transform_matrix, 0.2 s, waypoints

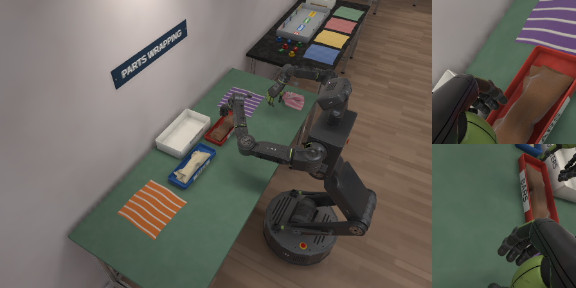R 413 -255 138, -8 -15 -98, 50 85 -17, 37, tips 15 21 124, 21 73 125, 4 73 125, -12 74 121, -28 75 109. L 603 6 130, -9 3 -100, -90 43 9, 66, tips 15 -6 125, 21 -88 126, 4 -87 125, -13 -87 121, -27 -89 109. Base. Camera -84 1261 1407, 37 -58 -73, -85 -52 -1
right matrix: -0.863 0.498 -0.085 0.413 0.505 0.850 -0.150 -0.255 -0.003 -0.173 -0.985 0.138; gripper: 0.037; thumb: 0.015 0.021 0.124; index: 0.021 0.073 0.125; middle: 0.004 0.073 0.125; ring: -0.012 0.074 0.121; little: -0.028 0.075 0.109
left matrix: -0.426 -0.900 -0.088 0.603 -0.905 0.425 0.032 0.006 0.009 0.093 -0.996 0.130; gripper: 0.066; thumb: 0.015 -0.006 0.125; index: 0.021 -0.088 0.126; middle: 0.004 -0.087 0.125; ring: -0.013 -0.087 0.121; little: -0.027 -0.089 0.109
base: 0.000 0.000 0.000

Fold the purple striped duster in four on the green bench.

right matrix: -0.863 0.499 -0.085 0.413 0.506 0.850 -0.148 -0.258 -0.001 -0.171 -0.985 0.137; little: -0.027 0.075 0.109
left matrix: -0.427 -0.900 -0.087 0.603 -0.904 0.425 0.034 0.003 0.007 0.093 -0.996 0.130; thumb: 0.015 -0.007 0.125; ring: -0.013 -0.088 0.121
base: 0.009 -0.039 -0.002
